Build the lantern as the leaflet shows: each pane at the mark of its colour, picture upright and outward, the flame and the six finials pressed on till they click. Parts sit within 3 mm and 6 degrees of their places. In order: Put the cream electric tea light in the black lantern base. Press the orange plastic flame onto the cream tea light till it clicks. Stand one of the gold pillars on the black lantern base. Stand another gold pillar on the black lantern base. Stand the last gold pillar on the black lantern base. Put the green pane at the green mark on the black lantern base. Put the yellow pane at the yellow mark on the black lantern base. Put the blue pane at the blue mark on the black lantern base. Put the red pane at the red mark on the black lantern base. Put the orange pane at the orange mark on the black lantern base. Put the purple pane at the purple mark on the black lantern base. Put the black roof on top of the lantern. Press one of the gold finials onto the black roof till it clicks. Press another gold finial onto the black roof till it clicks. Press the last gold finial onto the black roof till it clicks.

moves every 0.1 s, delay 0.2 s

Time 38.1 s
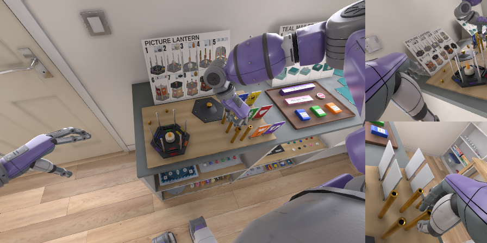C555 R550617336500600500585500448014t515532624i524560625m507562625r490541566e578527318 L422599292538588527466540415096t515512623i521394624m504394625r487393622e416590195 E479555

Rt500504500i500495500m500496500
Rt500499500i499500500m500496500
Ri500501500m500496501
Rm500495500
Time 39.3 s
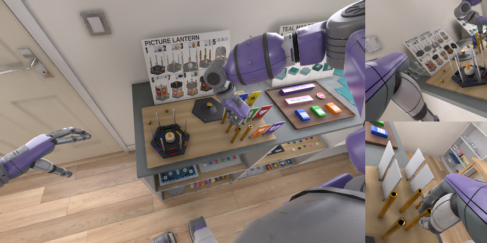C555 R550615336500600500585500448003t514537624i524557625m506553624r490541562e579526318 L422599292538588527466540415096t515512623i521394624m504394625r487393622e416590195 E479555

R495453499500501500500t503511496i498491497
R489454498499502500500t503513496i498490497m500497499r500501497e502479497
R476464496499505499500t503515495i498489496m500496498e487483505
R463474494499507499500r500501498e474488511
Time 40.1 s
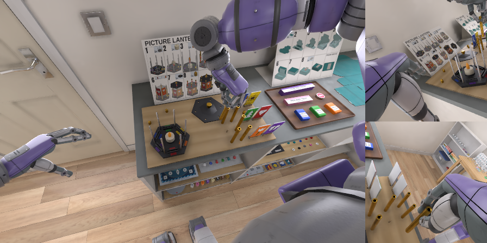C555 R535587334501600499579499439000t514539623i525557626m506552623r490543556e574514320 L421599292538588527466540415096t515512623i521394624m504394625r487393622e416590195 E479555

R448486491499510500500t504514495m500498499
R448486491499509500500e458494505
R448486491499509500500e457494502
R448485491499510500500e457497500
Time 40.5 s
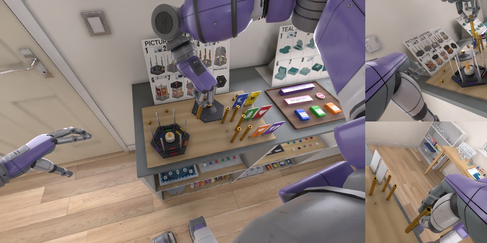C555 R508580329502600497568497427000t514539624i524557626m506551623r490543556e550512325 L421599292538588527466540415096t515512623i521394624m504394625r487393622e416590195 E479555

R449485491499510500500
R449487491499510500500
R454487492499509501500t504514495i497486495m500499500
R460490493499507501500
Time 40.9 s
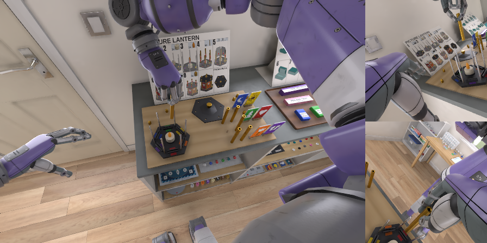C555 R485573324503600495556494417000t514539624i524558626m506551623r490543556e531511323 L422599292538588527466540415096t515512623i521394624m504394625r487393622e416590195 E479555

R473504496500505500500
R487520498500503500500
R496524500
R499519500
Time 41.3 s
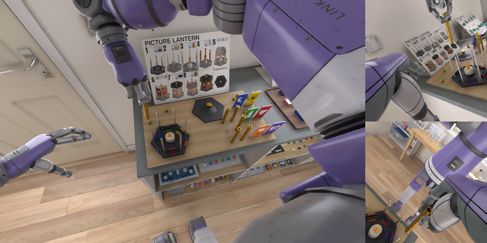C555 R470572322503600494548493412000t514539624i524558626m506551624r490543556e520515321 L422599292538588527466540415096t515512623i521394624m504394625r487393622e416590195 E479555

R501510500
R500503500
hold
hold
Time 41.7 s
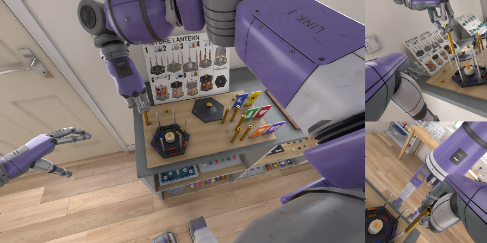C555 R470579322502600494547493412000t514539624i524558626m506551624r490543556e520518321 L422599292538588527466540415096t515512623i521394624m504394625r487393622e416590195 E479555

R500502500500500498500i497485494m500501500
R499505500501500496500
R497507501501500495500
R497507501501500494500
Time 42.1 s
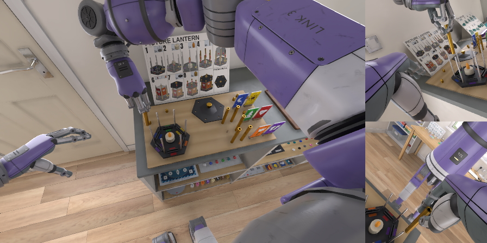C555 R470580322504600494547493412000t514539623i524557626m506552624r490543556e518519321 L422599292538588527466540415096t515512623i521394624m504394625r487393622e416590195 E479555

R499508500t504508497i497487495m500501501
R500510500
R500514500500500499500
R499520500
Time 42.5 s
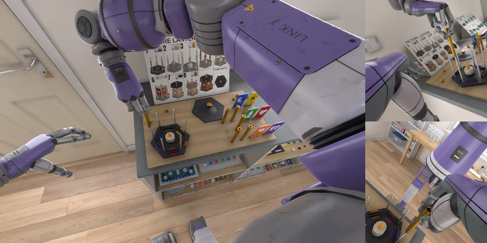C555 R469583322511599495547491412001t514539623i524557626m506552624r490543556e514521319 L422599292538588527466540415096t515512623i521394624m504394625r487393622e416590195 E479555

R499528500
R500536500
R501541500
R500543500
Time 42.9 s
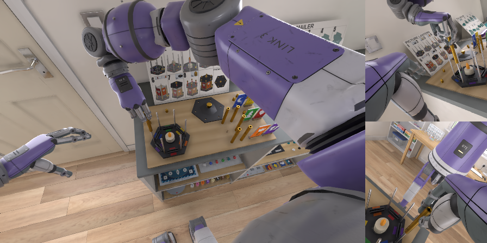C555 R469594322512599495547490412001t514538623i524557626m506552624r490543556e511529318 L422599292538588527466540415096t515512623i521394624m504394625r487393622e416590195 E479555

R500534500t505511497i497487495
R500527499t505513495i497486494e497522494
R500517500t505515495i497485494m500499500e500518495
R500509500t504509497i497488495m500501501e500511497
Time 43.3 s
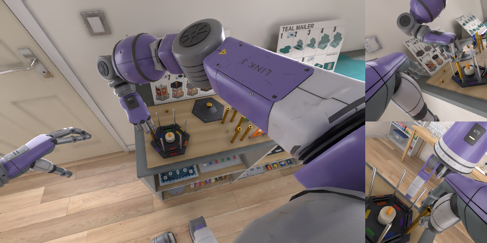C555 R469610322512599495547490412001t515538624i524557626m506552624r490543556e508540315 L422599292538588527466540415096t515512623i521394624m504394625r487393622e416590195 E479555

R500504500t505511497i497488495
Rt504509497
hold
Ri497489496
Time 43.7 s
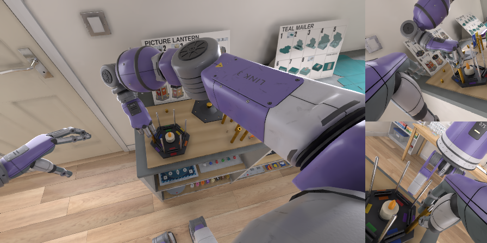C555 R469614322511599495547490412001t515538624i524556626m506552624r490543556e508543314 L422599292538588527466540415096t515512623i521394624m504394625r487393622e416590195 E479555

Rt503507498i497492497
Rt501502499i499497499
Rt500499500i501500500
Rt500499500i500501500m500502500
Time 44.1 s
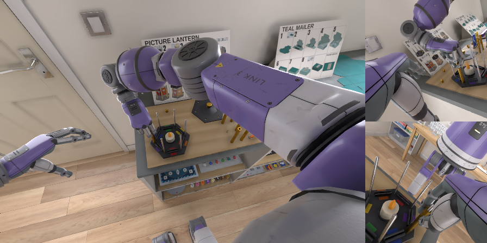C555 R469614322511599495547490412001t515538624i524557626m506552624r490543556e508543314 L422599292538588527466540415096t515512623i521394624m504394625r487393622e416590195 E479555

R500500500t500498500i500502500m500503500
Rt500498500i499502499m500504500
Rt500494500i500505499m500509501r500499502
Rt501493500i500508499m500513501r500499505
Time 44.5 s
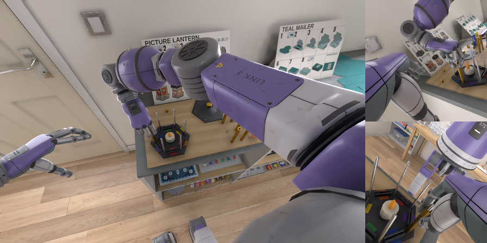C555 R469614322511599495547490412004t514536624i525559626m506553624r490543556e508543314 L422599292538588527466540415096t515512623i521394624m504394625r487393622e416590195 E479555

Ri499506500r500497506
Ri499502500m501505500r500498507
Rm501500500r500499505
Rr500500504
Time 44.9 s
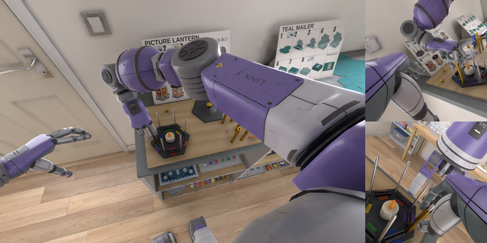C555 R469614322511599495547490412022t515529624i524566625m506566625r490541561e508543314 L422599292538588527466540415096t515512623i521394624m504394625r487393622e416590195 E479555

R500499500
hold
R500497500
R500491500
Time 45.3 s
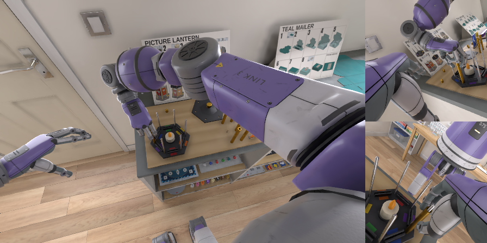C555 R469614322511599495547490412022t515529624i524565625m507565625r490540566e508543315 L422599292538588527466540415096t515512623i521394624m504394625r487393622e416590195 E479555

R500483500
R501471500
R503461501
R511463504500501501500
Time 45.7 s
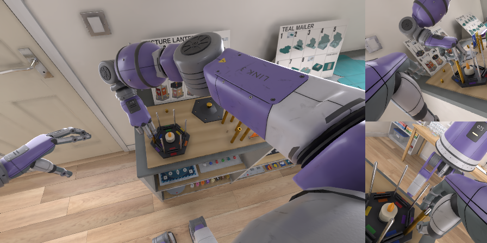C555 R469610322511599495547490412022t515529624i524565625m507565625r490540566e510540316 L422599292538588527466540415096t515512623i521394624m504394625r487393622e416590195 E479555

R522475507500502501500
R535489512500504501500
R545500515500505502500
R549506517500505502500
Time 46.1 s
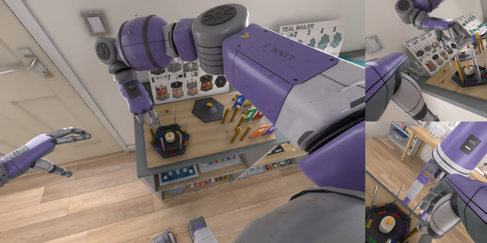C555 R474596324510599496546492411022t515529624i524565625m507565625r490540566e519531321 L422599292538588527466541415096t515512623i521394624m504394625r487393622e416590195 E479555

R551507518501505502500
R551508517501504501500
R551507517501504501500
R551507517501505502500
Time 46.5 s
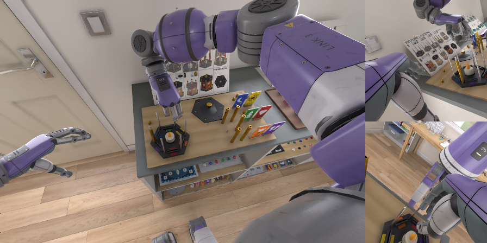C555 R497597332506600497538495408022t515529624i524565625m507565625r490540566e546529326 L422599292538588527466541415096t515512623i521394624m504394625r487393622e416590195 E479555

R551508517501505502500
R550508517501505501500
R550507517501505501500
R550507517501504502500
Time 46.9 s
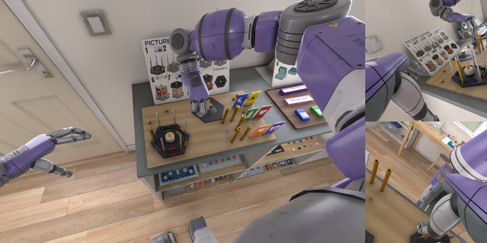C555 R517600338503600498532497405022t515529624i524565625m507565625r490540566e560530324 L422599292538588527466541415096t515512623i521394624m504394625r487393622e416590195 E479555

R548508516501504501500
R540510513501504501500
R528513510501503501500
R515522506
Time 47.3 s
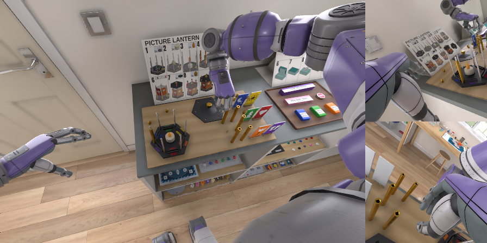C555 R539604346501600499526499403022t515529624i524565625m507565625r490540566e574530320 L422599292538588527466541415096t515512623i521394624m504394625r487393622e416590195 E479555

R505528502
R501525500
R500516500
R500509500
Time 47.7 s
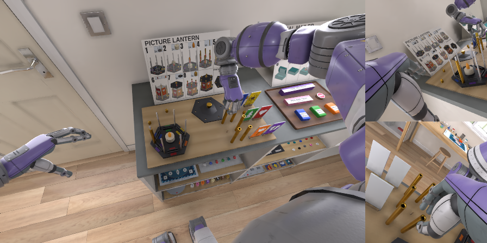C555 R547613349500600499523499403022t515529624i524565625m507565625r490540566e575535319 L422599292538588527466540415096t515512623i521394624m504394625r487393622e416590195 E479555

hold
hold
hold
Rt500503500i500496500m500496500
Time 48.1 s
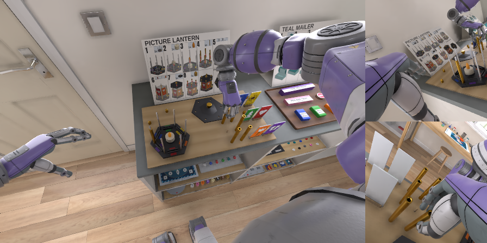C555 R547617349500600500523500403022t515529624i524565625m507565625r490540566e574537319 L422599292538588527466540415096t515512623i521394624m504394625r487393622e416590195 E479555

hold
Ri500496500m500495500
Rt500503500i500496500m500495500
Ri500496500m500495500
Rt500502501i500495500m500495500
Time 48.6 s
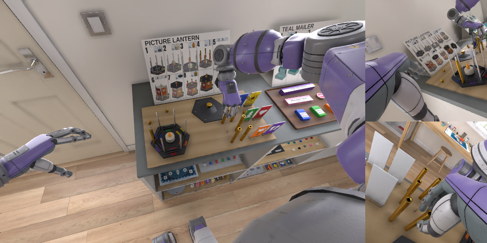C555 R547617349500600500523500403014t515531624i524561625m507561625r490540566e574537319 L422599292538588527466540415096t515512623i521394624m504394625r487393622e416590195 E479555

Rt500503501i500495500m500495500
Rt500499500i500495500m500497500
Ri500495500m500501500
Rt500506499i499499500m499498499
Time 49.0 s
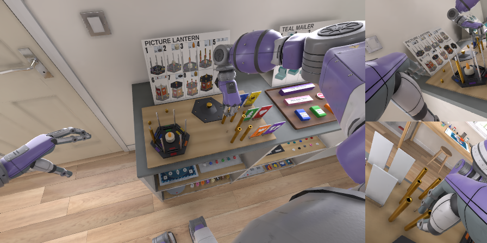C555 R547617349500600500523500403008t515533625i524555625m507556626r490540566e574537319 L422599292538588527466540415096t515512623i521394624m504394625r487393622e416590195 E479555

Rt501513497i499498499m499495498r500500498
Rt501515496i498496497m499493497r500500497
Ri499494497m500493497
R500496500i499493497m500493496r500500497
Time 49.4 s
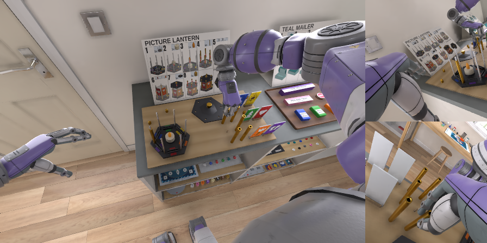C555 R547617349500600500523500403004t516535624i524554626m506555626r490540565e574537319 L422599292538588527466540415096t515512623i521394624m504394625r487393622e416590195 E479555

R500489500t499511497m500493497r500500497
R499477500
R498463500t499512496i498494498r500501497e508480499
R490459499e504478500
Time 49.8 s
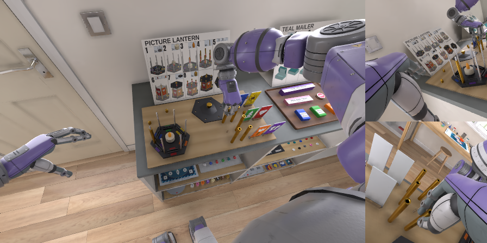C555 R547615349500600500523500403003t516536624i524554625m506554625r490540561e575536319 L422599292538588527466540415096t515512623i521394624m504394625r487393622e416590195 E479555

R479462497t499514496m499493497r500501497
R467471495t499515495i498493497m499492496
R456478494498500500500t500516494i498492496m499491495r500501498
R450481492
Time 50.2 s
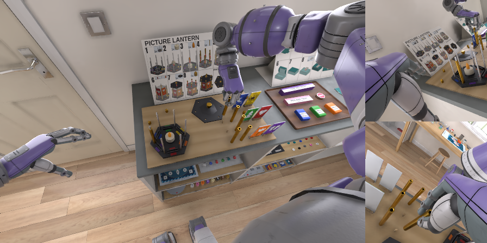C555 R540597348500600500523500403003t516536624i524554625m506555626r490541558e575527320 L422599292538588527466540415096t515512623i521394624m504394625r487393622e416590195 E479555

R449481492498500500500i498492497r500501499
R450482493
R450483493498500500500
R449482492
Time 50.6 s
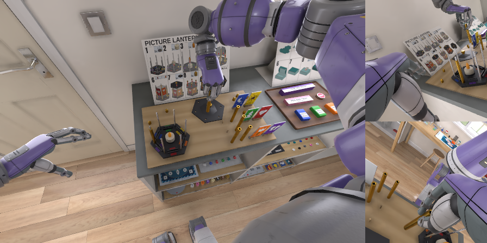C555 R519588344500600498523498403002t516537624i524554625m505554625r490542556e561525324 L422599292538588527466540415096t515512623i521394624m504394625r487393622e416590195 E479555

R449482492499500500500
R451482493499500500500e457492500
R450482493t499515495e454492498
R454484493499500500500e457495495
